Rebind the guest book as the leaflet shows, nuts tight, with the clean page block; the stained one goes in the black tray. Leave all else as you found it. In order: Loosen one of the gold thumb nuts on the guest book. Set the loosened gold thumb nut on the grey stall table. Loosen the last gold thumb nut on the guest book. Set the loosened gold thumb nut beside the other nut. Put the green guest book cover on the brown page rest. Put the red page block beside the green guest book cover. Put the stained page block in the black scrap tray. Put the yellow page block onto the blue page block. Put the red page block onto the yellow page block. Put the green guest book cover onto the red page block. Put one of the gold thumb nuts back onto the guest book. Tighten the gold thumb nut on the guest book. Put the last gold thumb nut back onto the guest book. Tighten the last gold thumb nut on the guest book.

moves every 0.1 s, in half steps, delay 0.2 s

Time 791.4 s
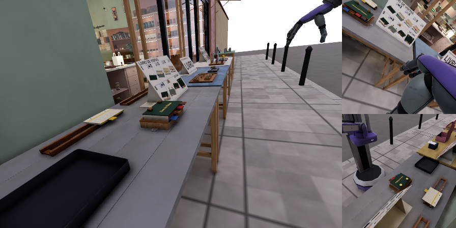C522 R647507439500600500418500557093t515490622i521603619m504605623r487605619l472601598e671464402

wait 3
Re500498500
Re498496499
R501502498e501496498
Re501498498
Re499494497
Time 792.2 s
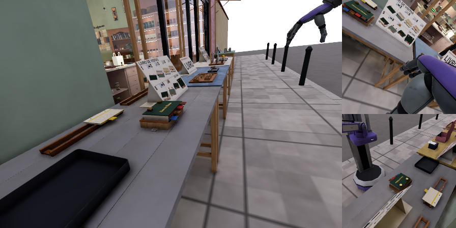C522 R647508439500600500418500557093t515490622i521603619m504605623r487605619l472602598e671464402

Re499494497
Re499492497
Re499492497
Re499492497
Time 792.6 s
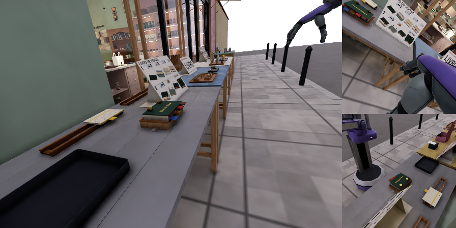C522 R647508439500600500418500557093t515490622i521603619m504605623r487605619l472602598e671462402

R498498499e498494499
Re498494499
R500496500e500494500
Re501494498
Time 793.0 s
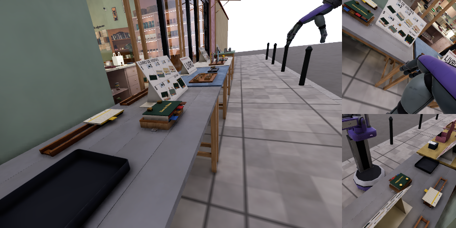C522 R647508439500600500418500557093t515490622i521603619m504605623r487605619l472602598e671461401

hold
hold
hold
hold
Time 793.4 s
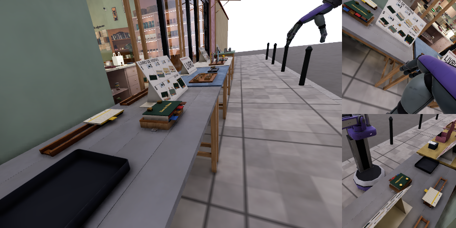C522 R647508439500600500418500557093t515490622i521603619m504605623r487605619l472602598e671460401

B501500500
B505503500
B513508500
B522513501
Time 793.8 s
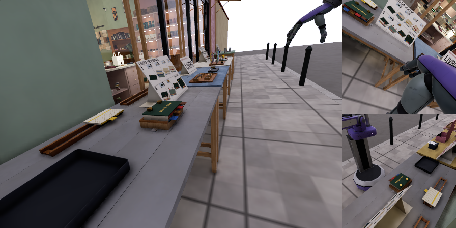C522 R646507439500600500418500557093t515490622i521603619m504605623r487605619l472602598e670460401

B530518501
B537522501
B543525501
B549529501
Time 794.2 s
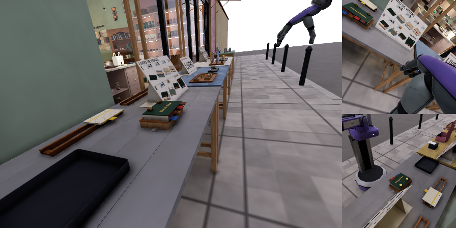C522 R631507440500600500418500557093t515490622i521603619m504605623r487605619l472602598e656460402

B553531501
B557533501
B559535501
B559535502
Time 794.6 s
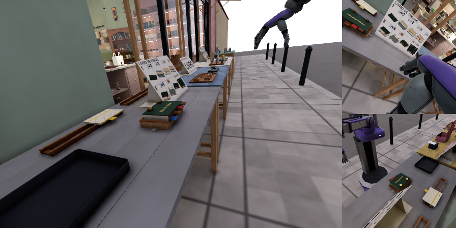C522 R604507442500600500418500557093t515490622i521603619m504605623r487605619l472602598e629460405

B558534502
B554532501
B552531501
B547527501
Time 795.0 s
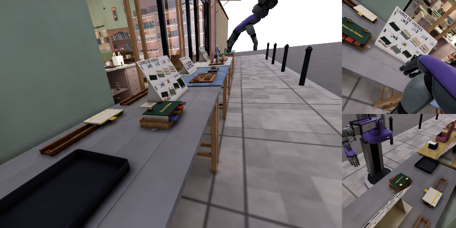C522 R574507444500600500418500557093t515490622i521603619m504605623r487605619l472602598e599460407

B541524501
B532519501
B526515501
B517510501
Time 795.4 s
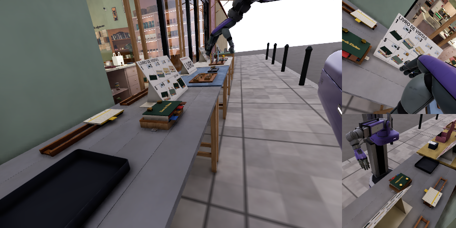C522 R553507445500600500417500556093t515490622i521603619m504605623r487605619l472602598e578460408

B508505500
hold
hold
hold
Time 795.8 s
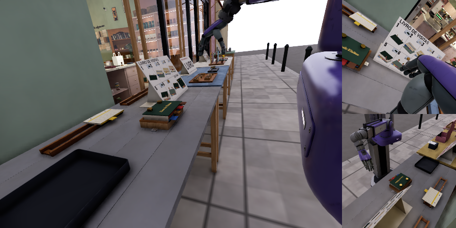C522 R547507446500600500417500556093t515490622i521603619m504605623r487605619l472602598e573460408

hold
hold
Ri499500500m500491501r500497501
Ri497500500m500472498r500478503l501490505
Ri495500500m501446483r501449493l503466506
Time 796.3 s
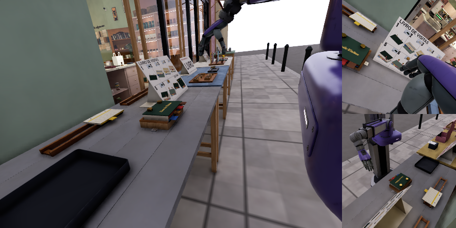C522 R548507446500600500417500556093t515490622i521603619m504604623r487605620l472602598e573460408

Rm502443468r503434467l507442491
Ri497500500m502460467r503451460l508445473
Rr503476466l506464467
Rm501495490r501495488l504487481
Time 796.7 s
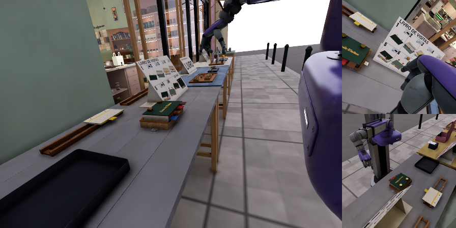C522 R548507446500600500417500556068t515490622i516603619m505541597r490538595l478547595e573460408

Rr501497496
R493502495t500503500i500498501r500499496l502499495
R472510485500496500500t500506500i500495502
R446522474500494500500t500509500i500492502
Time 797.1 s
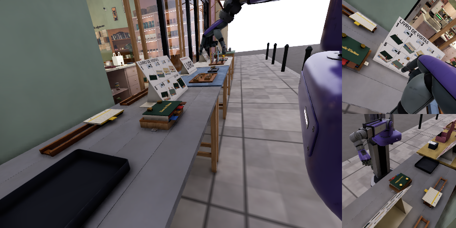C522 R547508445500600500417500556064t515491622i516603619m506536587r491532582l481533574e572461408

R418534464500492500500t500510500i500490503
R395540456500490500500t500510498i499491500
R387544455500488500500t500511491i500491495
R386544456500488500500t500511487i500491490
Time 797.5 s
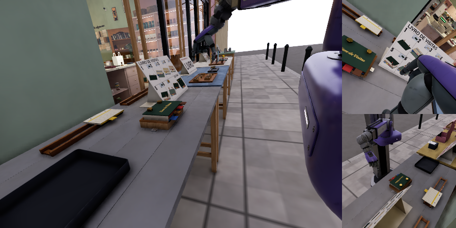C522 R531514438500600500414501551048t515502622i515592622m506536587r491532579l482532570e559466403

R384544456501488503500t501509488i501491486
R382544450501486503500t501509491i501490488
R390544443499488502500i501490493
R400542439499490502500t500505497i500496497
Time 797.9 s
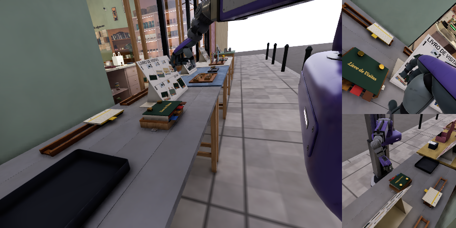C522 R506524429501600500410501543028t516515608i516580608m506536587r491532579l482532570e540474397

R424532449499492502500t500505498i500498499
R450520465501494503500t500505499i501495498r500499499
R475510482501496503500t500501500i500499500r500500499
Rt500502499i500497499
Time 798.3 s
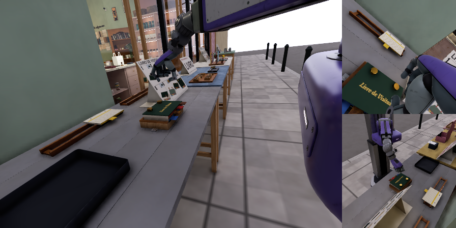C522 R489532419500600500407500537019t516522605i517574605m506536587r491532578l482532570e527480389

Rt501500500i500501501
Rt500500499
Rt500499500
hold
R498502499500514500500
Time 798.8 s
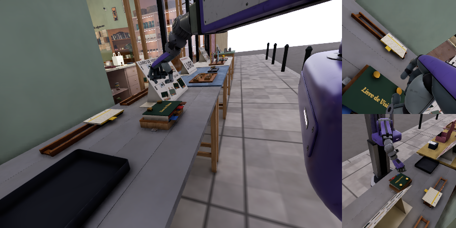C522 R488532418500600500407500537017t517523604i517573605m506536587r491532578l482532570e527480389

R494506499500532500500
R487510499500554500500
R480516500501576498500
R476518500501586498500
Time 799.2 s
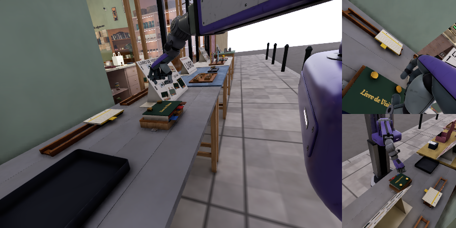C522 R486534418500600500418500557018t517522604i517573605m506536587r491532578l482532570e524482384

R474518499502590501500
R476518494502592501500
R483518488503592499500
R489518486501592498500
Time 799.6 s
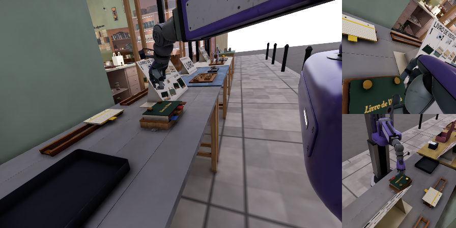C522 R481538417499600499470501595018t517522604i517573605m506536587r491532578l482532570e510485374

R489518486501594498500
R487518490502592496500
R484518493502592496500
R481520494501594498500
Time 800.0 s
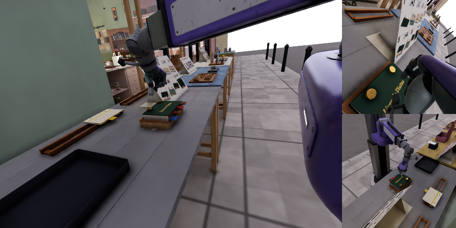C522 R479542415499600500536500593018t517522604i517573605m506536587r491532578l482532570e491489371

R481520494498592499500
R481518494498590499500
R483518495498594499500
R483518495496592498500
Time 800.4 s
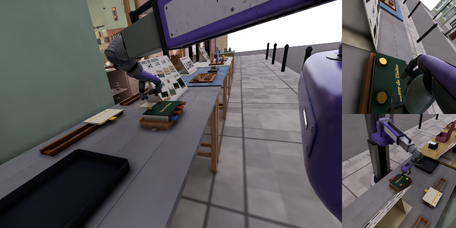C522 R474547413499600501587500550018t517522604i517573605m506536587r491532578l482532570e472493380

R483518495496590498500
R486514496498574499500
R490510498498556499500
R496504498498534499500
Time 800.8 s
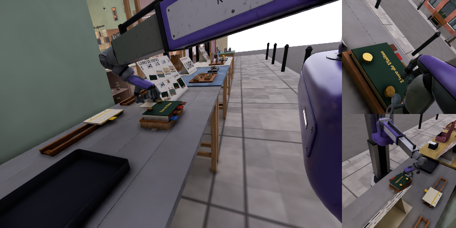C522 R470551412500600501599500489018t517522604i517573605m506536587r491532578l482532570e462497395

hold
R501498498497502501500
hold
hold
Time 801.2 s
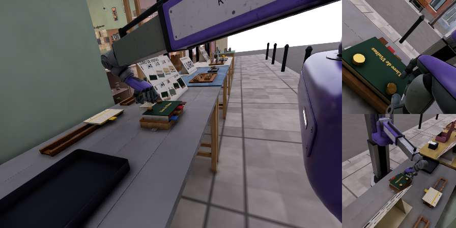C522 R470551412500600500597500474018t517522604i517573605m506536587r491532578l482532570e460497399

R503500499
R504502500
R506502501
R506504501
R504506500
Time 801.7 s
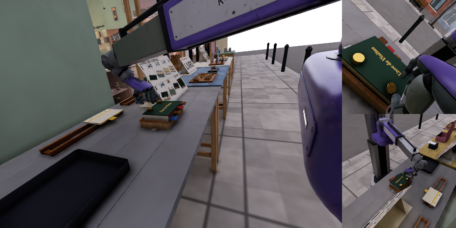C522 R470552412500600500597500474018t517522604i517573605m506536587r491532578l482532570e461498399

R503508499
R503508499
R503508499
R502508501
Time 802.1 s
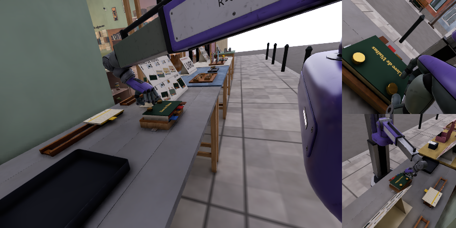C522 R470554412500600500597500474018t517522604i517573605m506536587r491532578l482532570e461500399

R502508501
R502508501
R503508499
R503508499
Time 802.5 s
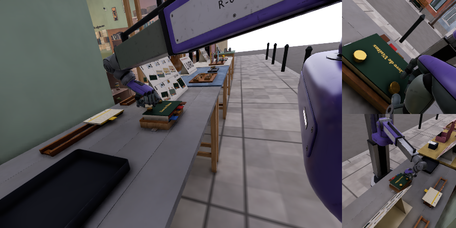C522 R471556412500600500597500474018t517522604i517573605m506536587r491532578l482532570e461501399

R501508498
R500510500
R502510501
R503510499
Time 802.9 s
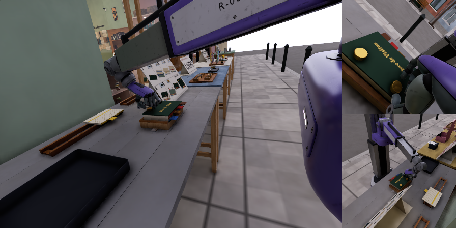C522 R470558412500600500597500474018t517522604i517573605m506536587r491532578l482532570e461503399

R503508499
R502508501
R502498501
R500496500
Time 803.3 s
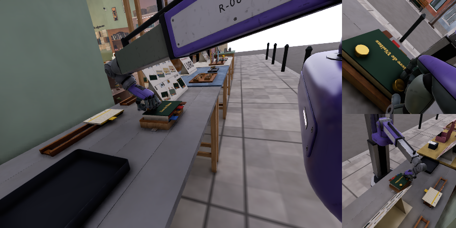C522 R471560412500600500597500474018t517522604i517573605m506536587r491532578l482532570e461505399

hold
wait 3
R502498501t501502500i500497500
R504496502t501506500i501494500
R504496500500498500500t501509500i501491500
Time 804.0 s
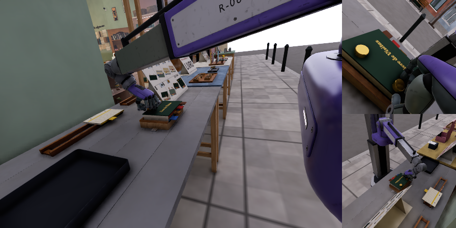C522 R470560412500600500597500474017t517522604i517573605m506536587r491532578l482532570e461505399

R503498499500496500500t500509500i500495500
R503498499500494500500t500501498i500497498m500500499r500499499
R502498501500490500500t500505497i501493496m500498496r500499496l501499497
R503498499500482500500t501510494i502488493l502499496
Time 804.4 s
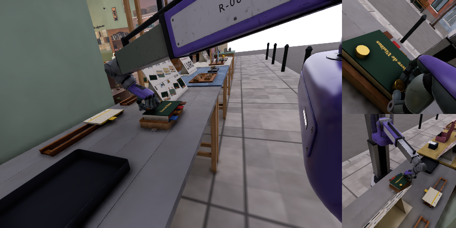C522 R471559412500600500597500477007t517530605i518566605m506536587r491532578l482532570e461504399

R503498499500474500500m500498496r500499496
R503498499500458500500t501513495i503487494m500498496r500499496l502500496
R503498499502440501500m500498496r500499496l501499496
R504498500502416501500t501513495m500499496r500499496l501499496
